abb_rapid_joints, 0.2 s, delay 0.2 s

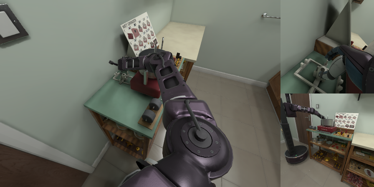R joints 85 53 -111 61 43 -47 118, 635 -479 907, 43 2 -90, 32 -94 14, 44, tips 13 11 104, 20 67 105, 6 67 105, -9 34 56, -18 33 50. Torso joints 671. Base. Head -49 48. Camera 103 -63 1391, 44 -50 -74, -75 -66 0
MoveAbsJ [84.7,53.2,-111.4,61.3,42.9,-46.6,118.3], vmax, fine, tool0;
g_MoveTo 44.0;
Set_thumb [13.0,10.7,104.1];
Set_index [19.6,67.0,104.8];
Set_middle [5.8,67.5,105.1];
Set_ring [-8.6,34.0,55.5];
Set_little [-18.2,33.2,49.7];
Set_torso [671.4];
Set_base [0.0,0.0,0.0];
Set_head [-48.9,47.9];

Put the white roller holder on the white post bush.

MoveAbsJ [83.0,51.7,-111.1,59.0,42.0,-46.6,120.3], vmax, fine, tool0;
g_MoveTo 44.2;
Set_thumb [13.1,10.5,104.1];
Set_index [19.6,67.2,104.8];
Set_middle [5.5,67.4,105.1];
Set_ring [-8.6,34.1,55.6];
Set_little [-18.0,33.2,49.8];
Set_base [-0.1,0.0,0.0];
